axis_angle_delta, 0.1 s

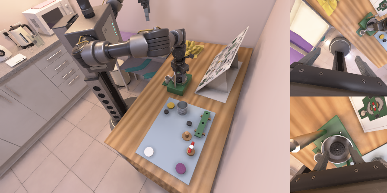R 539 -138 89, 0 0 -100, 63 -77 0, 62. L 368 122 413, 0 0 -100, 0 -100 0, 110. Camera 484 -844 766, -19 63 -76, 98 7 -19

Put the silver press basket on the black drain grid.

right position: 1.8 -3.5 2.5; rotation: -0.46 0.89 -0.06 0.1; gripper: 6.6
left position: -0.1 0.0 0.0; rotation: 0.35 -0.47 0.81 0.1
